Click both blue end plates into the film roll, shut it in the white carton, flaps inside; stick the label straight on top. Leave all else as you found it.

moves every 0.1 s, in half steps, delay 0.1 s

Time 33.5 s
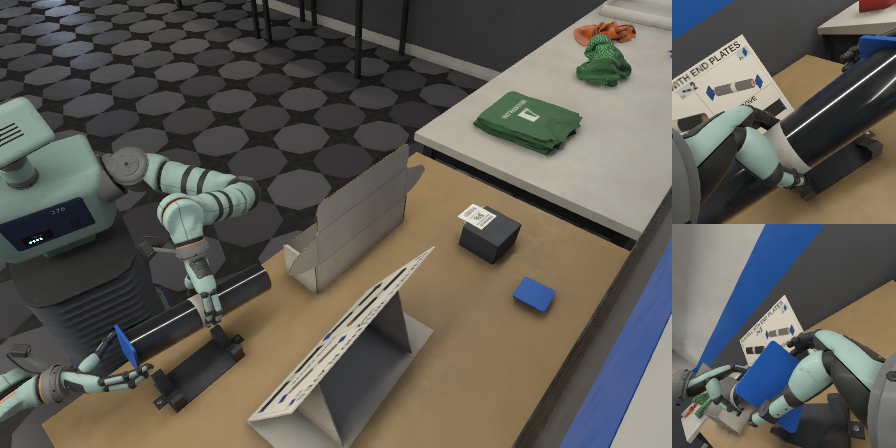C544 R403679356562500578578500438080t513484601i518599598m503593604e290705357 L427686383479595478427500568059t505495604i518424605m505423605e436681472

R488492492t500501500i500495503
R474488477i500494504
R466488468i500496502
R467490471 Lt510455488m499518498
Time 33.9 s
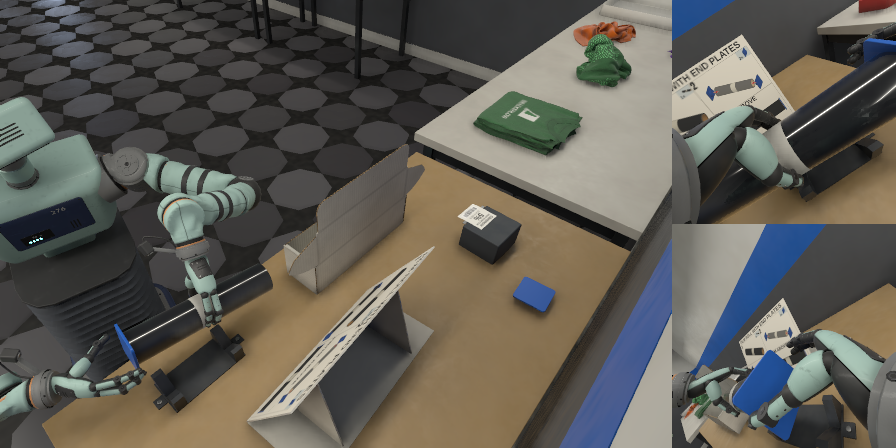C544 R399678352562500578578500438080t513485601i518594602m504594603e287704355 L427686383479595478427500568059t504495604i518424605m505422605e436681472

R477490480
hold
hold
R497496501498500499500 L497496501
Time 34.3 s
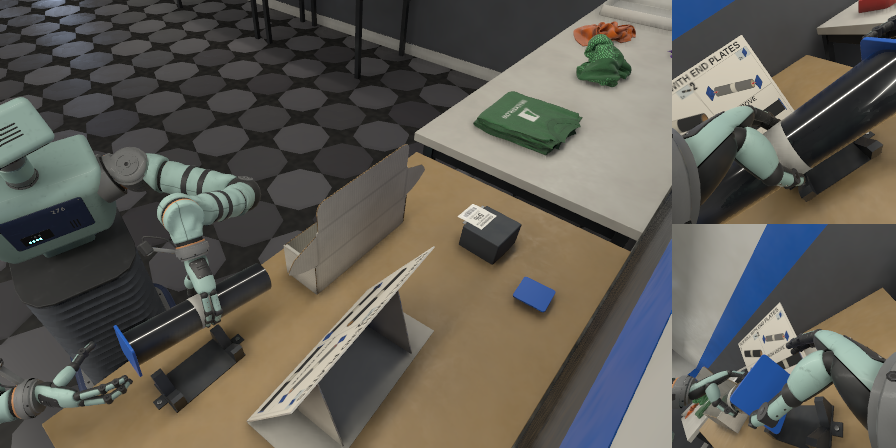C544 R396677349562500578578500438080t513485601i518593602m504594603e286704355 L427686383479595478427500568060t506496604i518424605m505423605e436681472

R494498498492500506500 L492508491503498499500
R494500494484500512500 L489522482505498497500
R493500489478502518500 L485534474506496495500t509454488
R491498489474502521500 L482542469506494495500
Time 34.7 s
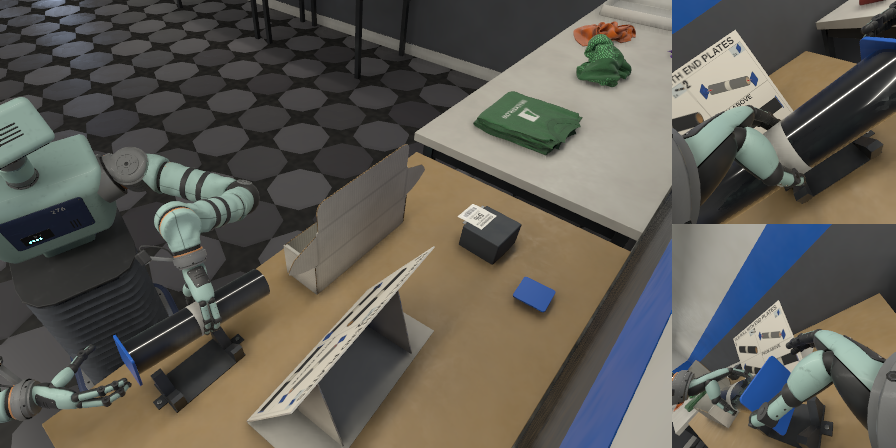C544 R395679347562514577578500437080t513485601i518593602m504594603e285699352 L426692379481596481425499566060t506496604i518424605m505423605e435683468

R491500489472502523500 L483544467506494495500
R493502489471502525500t500502501i500498501m500496501 L483544467506494495500
R493504489471502525500t500504503i500496503m500496502 L482544469506494495500
R495506490472500523500t500503501i500499500m500499500 L485540474506496495500
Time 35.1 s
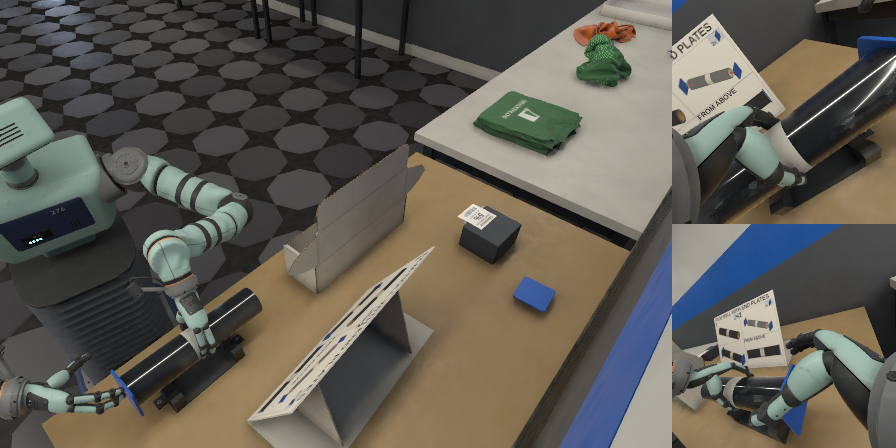C544 R394681344558541570577501436080t513487602i518592603m504591604e284689349 L423704371485598485422498563060t508496604i518424605m504423605e431688460

R497508489474500523500t500511503i500493502m500496501 L490528486503498497500
R498512487473502525500t500503501i500499501m500499500 L495516496
R499518489471502525500t500510503i500494502m500496501 L497510501500498500500
R501518490473502521500t500518503i500489503m500493501 L497512503t505464494i499524498m500513499
